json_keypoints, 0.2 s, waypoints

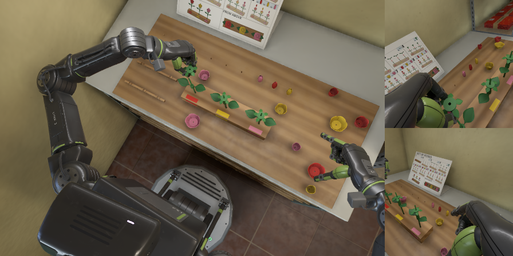R 419 -318 277, -9 53 -84, 95 30 8, 72, tips 15 -12 123, 16 105 124, 6 44 74, -10 40 66, -22 39 60. L 495 136 231, -15 -31 -94, -91 42 1, 3, tips 15 -32 124, 16 -55 126, 6 -44 69, -10 -41 61, -22 -40 55. Base. Camera 231 -142 1017, 12 22 -97, 49 -86 -14
{"right": {"points": [430.3, -380.9, 378.7, 375.6, -331.3, 273.6, 462.9, -304.1, 281.1], "thumb": [15.1, -12.3, 123.0], "index": [15.6, 105.5, 123.8], "middle": [5.9, 43.6, 74.3], "ring": [-10.2, 40.5, 65.9], "little": [-21.6, 39.1, 59.8]}, "left": {"points": [512.4, 173.1, 343.5, 484.1, 141.0, 230.8, 505.0, 131.3, 230.7], "thumb": [15.3, -31.5, 124.3], "index": [16.0, -55.0, 126.4], "middle": [6.5, -44.1, 68.5], "ring": [-9.7, -41.3, 60.6], "little": [-21.6, -40.0, 54.8]}, "base": [0.0, 0.0, 0.000]}

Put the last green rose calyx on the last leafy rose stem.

{"right": {"points": [430.2, -381.0, 378.7, 375.5, -331.3, 273.6, 462.8, -304.1, 281.1], "thumb": [14.9, -12.0, 123.1], "index": [15.8, 105.6, 124.2], "middle": [5.9, 43.6, 74.2], "ring": [-10.2, 39.8, 66.0], "little": [-20.8, 38.7, 59.4]}, "left": {"points": [511.2, 174.1, 343.5, 484.1, 141.4, 230.8, 502.4, 132.9, 230.7], "thumb": [16.6, -38.1, 122.7], "index": [16.5, -48.5, 124.5], "ring": [-9.7, -41.4, 60.5], "little": [-21.4, -40.0, 54.8]}, "base": [-0.1, 0.2, 0.000]}
